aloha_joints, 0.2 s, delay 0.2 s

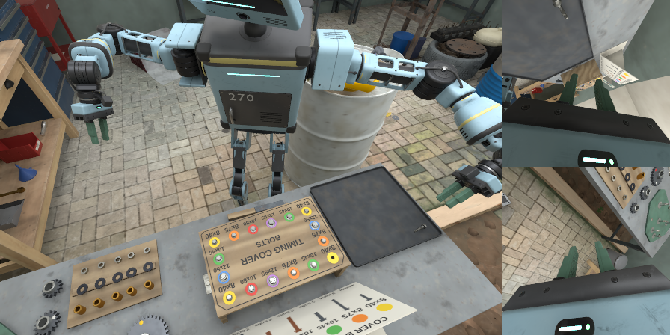R joints 100 110 -73 129 89 -71 120, 344 -498 267, 43 0 -90, 89 -16 42, 33. L joints 25 88 -24 59 -27 80 36, 399 624 175, 43 -68 -59, 85 8 53, 32. Torso joints 464. Base. Camera 885 102 838, -63 -10 -77, -13 99 -2
[0.439, 1.536, -0.417, 1.029, -0.478, 1.388, 0.633, 0.29, 1.748, 1.924, -1.269, 2.255, 1.561, -1.239, 2.097, 0.30, 0.464, 0.000, 0.000, 0.000]

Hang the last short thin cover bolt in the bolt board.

[0.583, 1.400, -0.465, 0.911, -0.762, 1.397, 1.009, 0.29, 1.748, 1.924, -1.269, 2.255, 1.561, -1.240, 2.097, 0.30, 0.464, 0.000, 0.000, 0.000]
